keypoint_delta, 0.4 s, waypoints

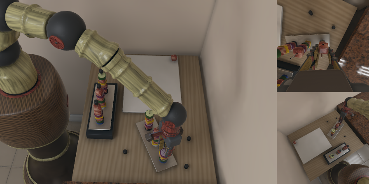R 124 1012 441, 0 100 0, 36 0 -93, 28. Base. Camera 1138, 1 81 58, 100 -1 0

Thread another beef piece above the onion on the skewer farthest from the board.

R498510501498501511506501490 B500500500
